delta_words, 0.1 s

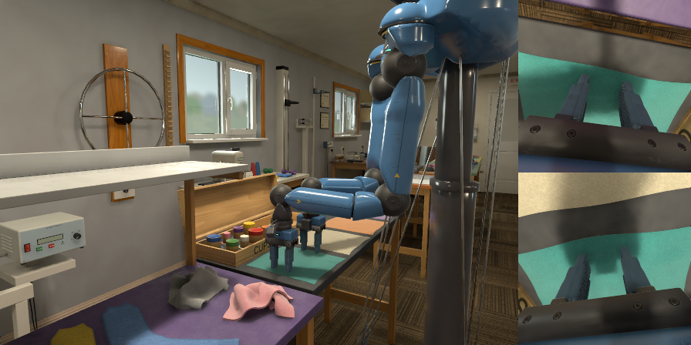R 185 419 1214, 0 100 0, 82 0 -58, 43. L 69 420 1052, 0 100 0, -82 0 58, 42. Base. Camera 441, 0 12 99, 100 1 0

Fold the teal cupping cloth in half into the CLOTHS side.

R right 1 down 2 away 2 L right 2 down 2 away 1 B500500500
